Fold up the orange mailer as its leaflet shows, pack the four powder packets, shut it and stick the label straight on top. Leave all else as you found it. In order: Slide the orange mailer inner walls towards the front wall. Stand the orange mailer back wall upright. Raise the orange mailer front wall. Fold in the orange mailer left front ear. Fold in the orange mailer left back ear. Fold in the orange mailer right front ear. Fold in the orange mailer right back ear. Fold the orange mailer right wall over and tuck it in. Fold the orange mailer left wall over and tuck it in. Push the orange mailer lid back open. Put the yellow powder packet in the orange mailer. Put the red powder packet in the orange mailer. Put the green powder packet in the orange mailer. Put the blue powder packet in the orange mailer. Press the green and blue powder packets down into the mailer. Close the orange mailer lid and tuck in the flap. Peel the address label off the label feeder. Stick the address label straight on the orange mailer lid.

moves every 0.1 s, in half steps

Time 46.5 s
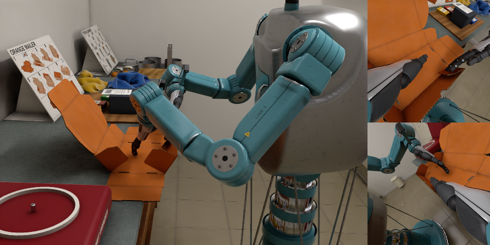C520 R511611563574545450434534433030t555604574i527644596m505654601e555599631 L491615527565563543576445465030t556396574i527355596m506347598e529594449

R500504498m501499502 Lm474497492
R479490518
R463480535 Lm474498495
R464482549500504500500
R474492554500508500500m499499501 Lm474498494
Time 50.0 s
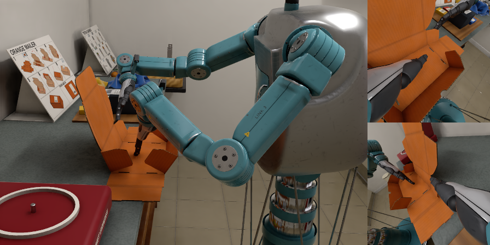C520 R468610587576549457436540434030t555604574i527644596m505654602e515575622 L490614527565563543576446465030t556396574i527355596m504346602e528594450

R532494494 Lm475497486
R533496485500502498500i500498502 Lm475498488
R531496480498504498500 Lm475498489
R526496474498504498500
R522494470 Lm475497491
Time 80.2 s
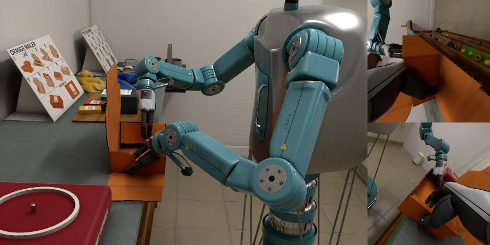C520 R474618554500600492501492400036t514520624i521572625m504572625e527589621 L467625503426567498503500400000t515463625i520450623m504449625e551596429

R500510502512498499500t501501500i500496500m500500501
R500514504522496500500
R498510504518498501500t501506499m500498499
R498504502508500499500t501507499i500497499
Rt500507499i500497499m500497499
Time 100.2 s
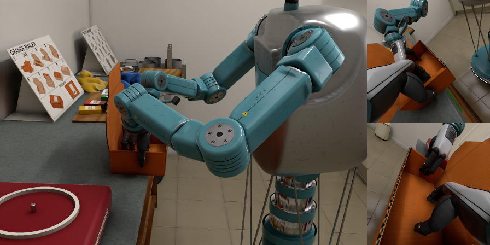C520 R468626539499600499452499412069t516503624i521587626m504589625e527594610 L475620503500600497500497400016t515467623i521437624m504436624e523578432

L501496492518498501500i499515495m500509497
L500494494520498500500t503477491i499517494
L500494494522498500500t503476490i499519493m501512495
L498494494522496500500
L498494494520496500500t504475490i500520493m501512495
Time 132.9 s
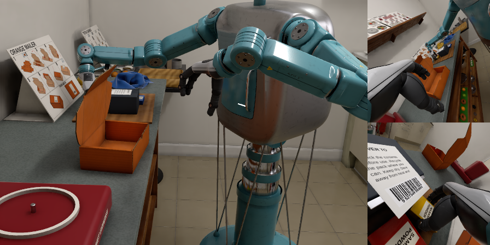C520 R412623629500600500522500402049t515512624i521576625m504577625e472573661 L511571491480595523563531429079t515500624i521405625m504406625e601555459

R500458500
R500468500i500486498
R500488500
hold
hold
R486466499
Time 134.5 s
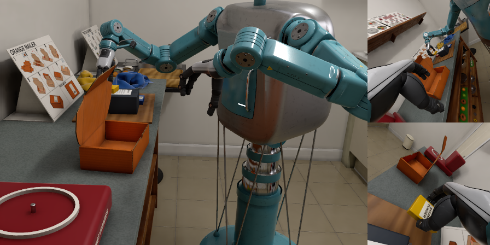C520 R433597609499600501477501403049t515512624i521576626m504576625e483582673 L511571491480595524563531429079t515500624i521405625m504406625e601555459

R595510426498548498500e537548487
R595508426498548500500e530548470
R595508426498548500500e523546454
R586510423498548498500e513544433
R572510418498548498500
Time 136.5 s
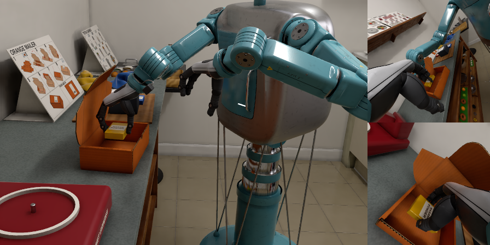C520 R454604521499600501401499510049t515512624i521576626m504576625e486568590 L512571491480595523563531429079t515500624i521405625m504406625e601555459

hold
hold
R494524496500500500500e498500500
R490546495e500500500
R490556499500502500500e500502500
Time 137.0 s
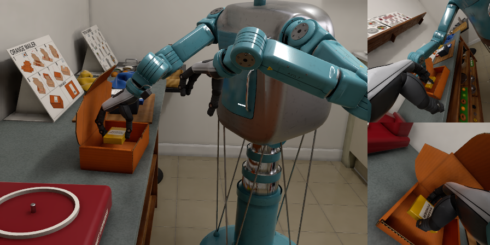C520 R453609521500600500401500511049t515512624i521576626m504576625e486568591 L511571491480595523563531429079t515500624i521405625m504406625e601555459

R496556500e500504502
R500556500e500504502
R500552500e502504500
R500540500e502504500
R500528500e502502500
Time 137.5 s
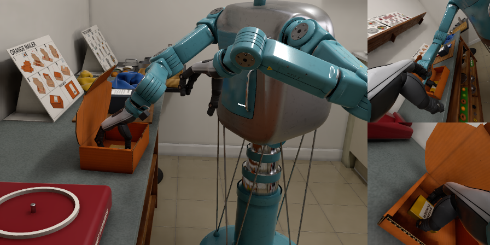C520 R453622520500600500401500512049t515512624i521576626m504576625e487569591 L511571491480595523563531429079t515500624i521405625m504406625e601555459

R500514500
R500504500
hold
hold
Rt502516498i499490498m500494498
Rt501505500i500497500m500498500
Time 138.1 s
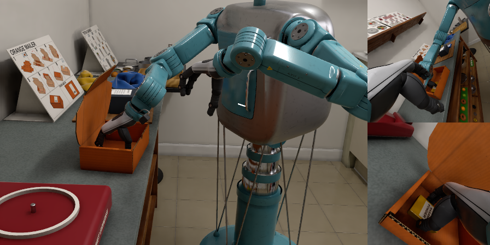C520 R453624520500600500401500512049t515512624i521576626m504576625e487569590 L511571491480595523563531429079t515500624i521405625m504406625e601555459

R500498500t500499500i500501500m500501500e496492500
Rt499499500i500501500m500502500
Rt499499500i500502500m500502500
Rt500498500i500502500m500502500
Rt500495500i500507500m500507500
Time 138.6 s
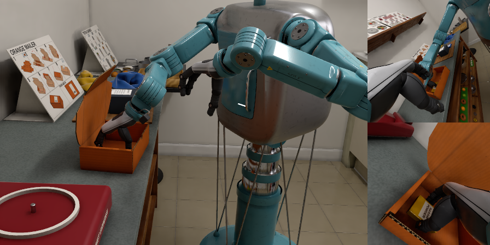C520 R453624521500600500401500511055t515509624i521579626m504579625e486568590 L511571491480595523563531429079t515500624i521405625m504406625e601555459

Rt500491500i500513500m500512500
Rt500493500m500511500
Rt500497500
hold
hold
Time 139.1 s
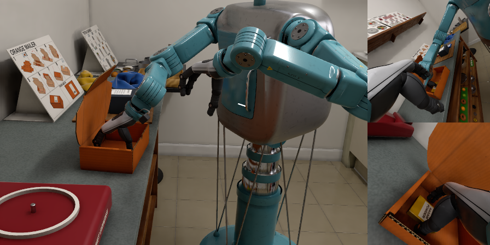C520 R453624521500600500401500512074t515502624i521591626m504591625e486568590 L511571491480595523563531429079t515500624i521405625m504406625e601555459

R500492500e492488501
R500458500e476464504
R500424504e463442509
R506410520500494500500e454452528
R509416539502488500500
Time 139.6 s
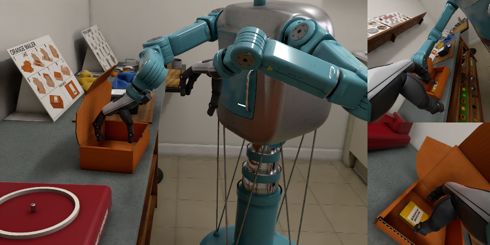C520 R453609523499600500400499509074t515502624i521591626m504591625e479559593 L511571491480595524563531429079t515500624i521405625m504406625e601555459

R515444569502476498500
R520474597502466498500
R523490617500460498500
R526492624500458500500e453504646
R528492628502456500500e468494651
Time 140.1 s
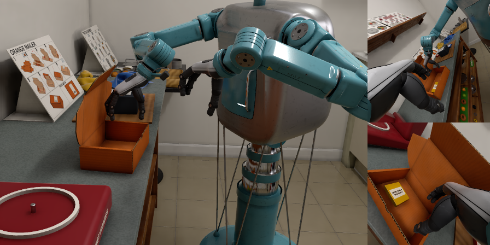C520 R459602550499600499403499476074t515502624i521591626m504591625e465559623 L511571491480595524563531429079t515500624i521405625m504406625e601555459

R528492628502456498500e484488656
R526492630502456498500e501484662
R520492631502454498500e519476669
R498494627502454498500e542464675
R467494621502456498500e563454672
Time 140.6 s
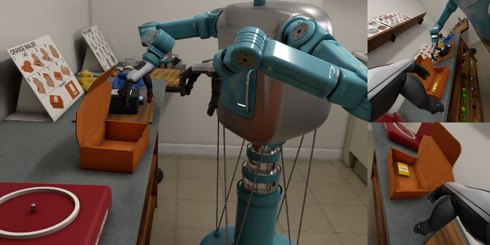C520 R462600584500600500421500439074t515502624i521591626m504591625e467554667 L511571491480595524563531429079t515500624i521405625m504406625e601555459

R441496613502456498500e576448651
R426498606500458498500
R418498603500460500500
R414496601500460500500
R414496601500460500500
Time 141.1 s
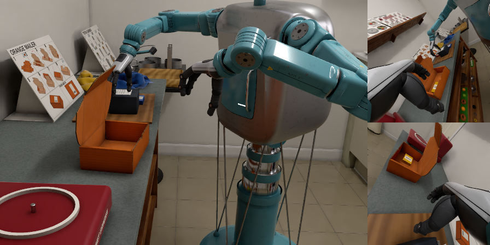C520 R442599612500600500449501414074t515502624i521591626m504591625e485543696 L512571491480595524563531429079t515500624i521405625m504406625e601555459

R416496601500460500500
R418498601500458502500
R418498601500458500500
R418502601500458500500
R419504597500460500500
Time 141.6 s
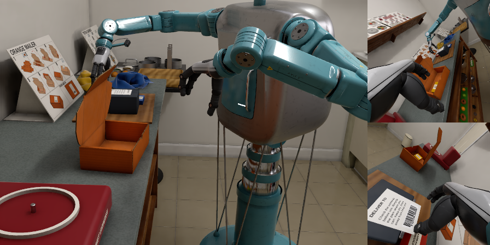C520 R419599639500600499483499401074t515502624i521591626m504591625e484543695 L511571491480595523563531429079t515500624i521405625m504406625e601555459

R438528575500468502500
R463562545502480502500
R484580521504490500500e480524469
R494574506e488520479
R498548502
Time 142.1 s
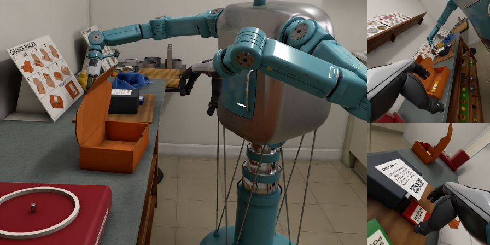C520 R412614647500600500496500400074t515502624i521591626m504591625e477550686 L511571491480595523563531429079t515500624i521405625m504406625e601555459

R500522500
R500504500
hold
hold
hold
R500514500
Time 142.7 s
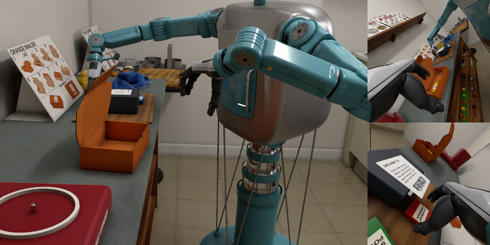C520 R412616648500600500496500400074t515502624i521591626m504591625e476551685 L511571491480595523563531429079t515500624i521405625m504406625e601555459

R498530500
R498536500
R500534502
R500520500
R500508500
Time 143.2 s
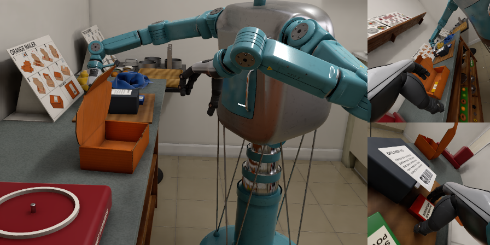C520 R412623648500600500496500400074t515502624i521591626m504591625e476554683 L511571491480595523563531429079t515500624i521405625m504406625e601555459

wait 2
Rt500503500i500499500m500497500
Rt500505500i500497500m500495500
hold
Rt500505500i500497500m500495500
Rt500504500i500497500m500495500
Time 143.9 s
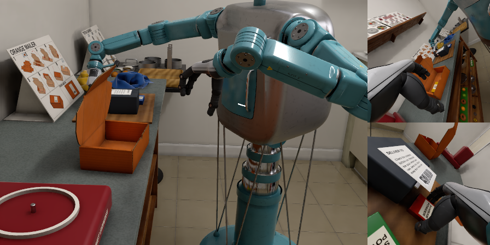C520 R412623648500600500496500400065t515507624i521589626m504586625e476554683 L511571491480595523563531429079t515500624i521405625m504406625e601555459

Rt500504500i500497500m500495500
Rt500504500i500497500m500495500
Rt500504500i500497500m500495500
Rt500504500i500496500m500495500
Rt500504500m500499500
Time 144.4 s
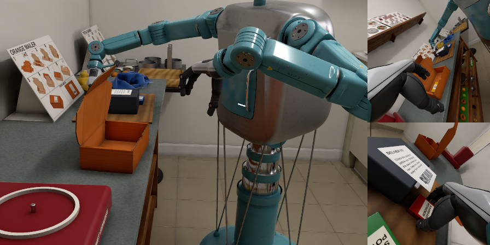C520 R412623648500600500496500400055t516512624i521584626m504579626e476554683 L511571491480595523563531429079t515500624i521405625m504406625e601555459

Rt499499500i500496500
Ri500496500
Ri500495500
Ri500495500
Ri500498500
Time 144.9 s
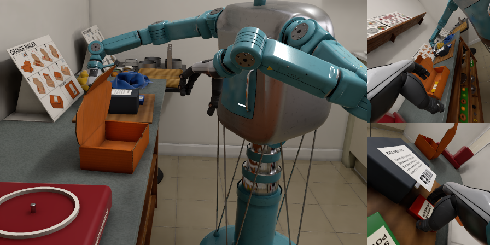C520 R412623648500600500496500400054t515510625i521578626m504579626e476554683 L511571491480595523563531429079t515500624i521405625m504406625e601555459

Rt501508499i500496499m500497499
Rt501517499i500492499m500495499
Rt502522497i500488498m500493499
R500496500t501520497
R500476500t501521496i499485497m500491498
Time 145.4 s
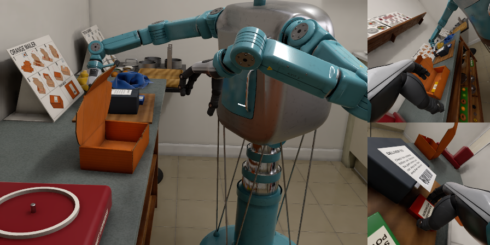C520 R412622648500600500496500400049t515514624i521578626m504578625e476554683 L511571491480595523563531429079t515500624i521405625m504406625e601555459

R500458500t501520497
R500466500
hold
hold
hold
R488466499
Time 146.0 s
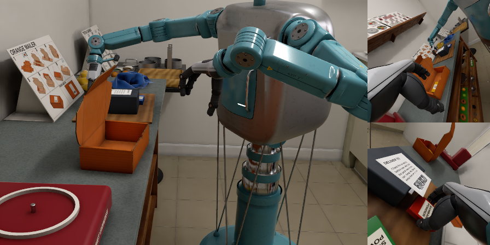C520 R412617648500600500496500400049t515513624i521577625m504577625e476552685 L511571491480595523563531429079t515500624i521405625m504406625e601555459

R476430498
R484406495500502500500
R503404488500506500500e510460521
R533430463500516500500e529464544
R557466437500526500500
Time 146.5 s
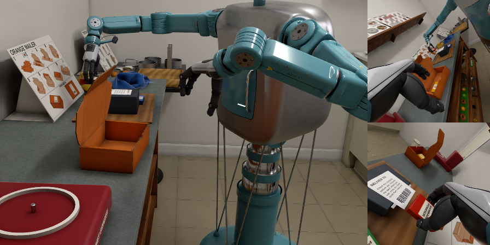C520 R412597644500600501490501400049t515513624i520577625m504577625e478544689 L511571491480595523563531429079t515500624i521405625m504406625e601555459

R574490418500532500500
R585502405498538500500
R590508399498540500500
R592508397498540498500
R592510397498540498500
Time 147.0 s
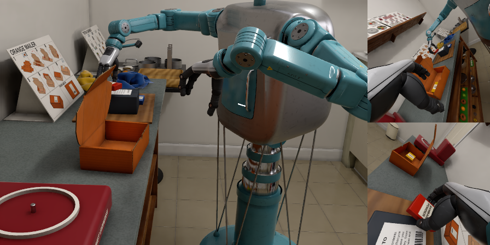C520 R433597620500600502458501409049t515513624i520577625m504577625e486542697 L512571491480595524563531429079t515500624i521405625m504406625e601555459

R594510394498540498500t500521497m501493499
R592510397498542500500e457514457
R590508397498542500500
R582506397498542500500
R572508398498544500500
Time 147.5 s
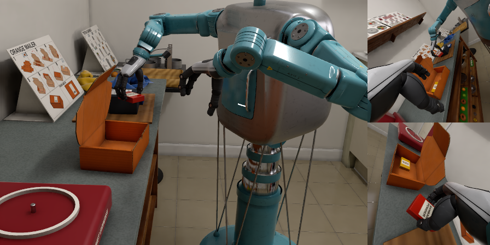C520 R457599592500600501428501431049t514513624i521577625m504578625e474547683 L511571491480595523563531429079t515500624i521405625m504406625e601555459

R548508400498546500500
R518508402498548500500
R495508406500550500500e467524354
R485508409500550500500
R481508409500548500500
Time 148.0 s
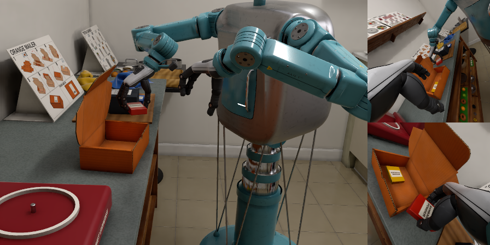C520 R462601567500600500405500468049t514513624i521577625m504578625e462556645 L511571491480595523563531429079t515500624i521405625m504406625e601555459

R479510409500548500500
R477510410500548500500
R479510411500548502500e525492380
R485506435500536502500e519478412
R492500471498516502500e509484459
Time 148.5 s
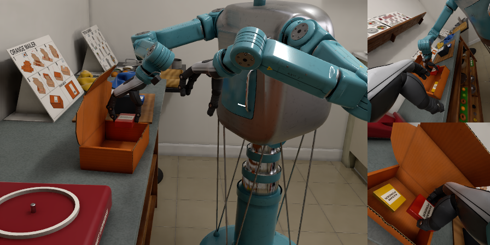C520 R457604545500600501400500509049t514513624i521577625m504578625e467557614 L511571491480595523563531429079t515500624i521405625m504406625e601555459

R496500496e502494494
hold
hold
R496516498500502500500
R488536497t502521497i500487498m500492498
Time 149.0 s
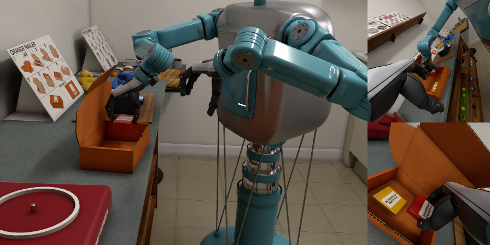C520 R457604544500600500401500511049t514513624i521577625m504578625e467556613 L511571491480595523563531429079t515500624i521405625m504406625e601555459

R486550497500502500500
R492556499
R498556498
R500554500
R500546500
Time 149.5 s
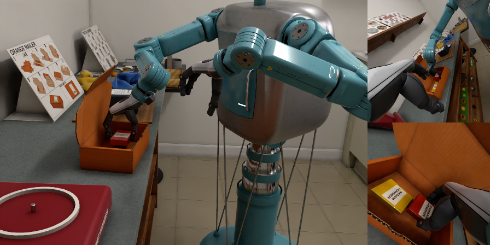C520 R454619543500600500401500512049t515513624i521577625m504578625e470564613 L511571491480595523563531429079t515500624i521405625m504406625e601555459

R502534500
R502520500e502504498
hold
R498500500
hold
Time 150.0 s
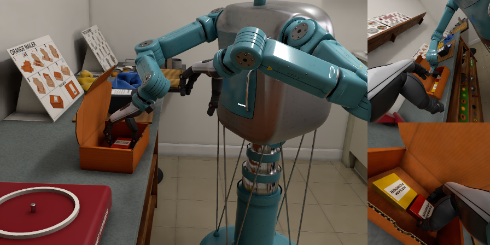C520 R454624543500600500401500512049t515513624i521577625m504578625e470565612 L511571491480595523563531429079t515500624i521405625m504406625e601555459

Rt502520497
Rt501510499i500494499m500496499
Rt499500500i500501500m500501500
Rt500499500
Rt500499500i500502500m500502500
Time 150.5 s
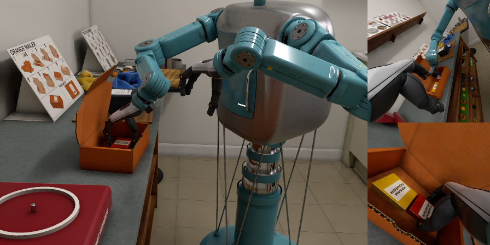C520 R454624543500600500401500512053t515511624i521579625m504579625e470565612 L511571491480595523563531429079t515500624i521405625m504406625e601555459

Rt500498500i500502500m500502500
Rt500497500i500503500m500503500
Rt500492500i500509500m500509500
Rt500492500i500511500m500511500
hold
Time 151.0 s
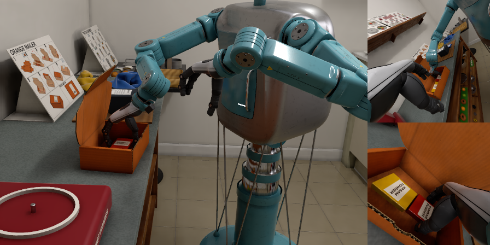C520 R454624543500600500401500512070t515503625i521589625m504589625e470565612 L511571491480595523563531429079t515500624i521405625m504406625e601555459

hold
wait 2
R500498500
Rt500501500
R500474500
R502438502
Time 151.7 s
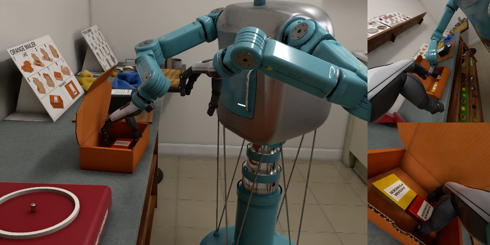C520 R454622543500600500401500512074t515502624i521591625m504591625e470564612 L511571491480595523563531429079t515500624i521405625m504406625e601555459

R503414510500498500500
R508410523502492500500e476454526
R514430551502478500500
R522458581500462500500
R528482604500452498500
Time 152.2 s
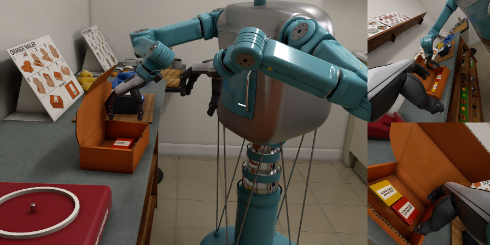C520 R458603554499600500400499497074t515502624i521591625m504591625e463556625 L511571491480595524563531429079t515500624i521405625m504406625e601555459

R531488610502448498500
R529490612502448500500e500476650
R521490617502450500500e517468665
R501492620502454498500e542466673
R475496618502460498500e565464671
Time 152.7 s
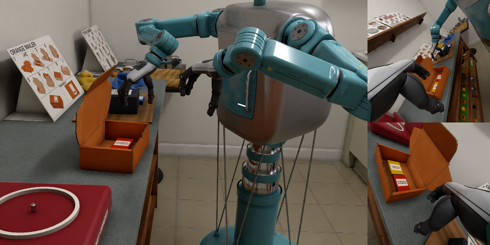C520 R463600584499600500412499453074t515502624i521591625m504591625e466549667 L511571491480595524563531429079t515500624i521405625m504406625e601555459

R453498616500466498500
R443498615500470498500
R439498613500474498500
R439498613500474500500
R441498615500472500500
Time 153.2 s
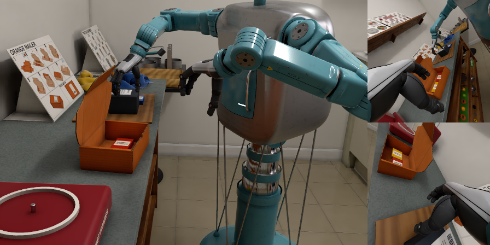C520 R448599614500600500428500431074t515502624i521591625m504591625e489541699 L511571491480595524563531429079t515500624i521405625m504406625e601555459

R445498617500470500500
R447498616500470500500
R451498618502470502500
R455498620502470502500
R457498620500470500500
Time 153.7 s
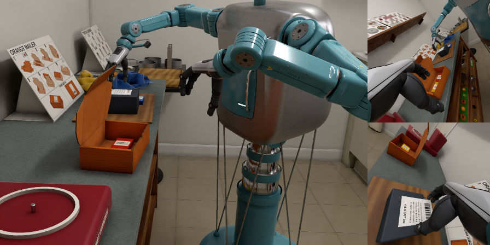C520 R435599645500600500448500414074t515502624i521591625m504591625e502537708 L511571491480595524563531429079t515500624i521405625m504406625e601555459

R459500618500470500500
R461504615500470500500
R469528591502476500500
R480560556502484500500
R490578527
